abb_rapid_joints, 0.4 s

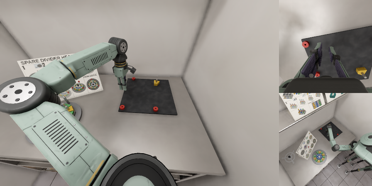R joints -62 111 82 97 68 95 69, 718 89 123, 0 0 -100, 96 -28 0, 21. Torso joints 593. Base. Camera 239 -2 508, 73 -2 -68, -2 -100 0
MoveAbsJ [-62.0,111.0,82.1,96.7,68.2,95.1,69.3], vmax, fine, tool0;
g_MoveTo 20.5;
Set_torso [592.8];
Set_base [0.0,0.0,0.0];

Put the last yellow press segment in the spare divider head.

MoveAbsJ [-45.9,111.2,86.0,86.0,69.3,95.2,65.8], vmax, fine, tool0;
Set_base [0.0,0.1,0.0];
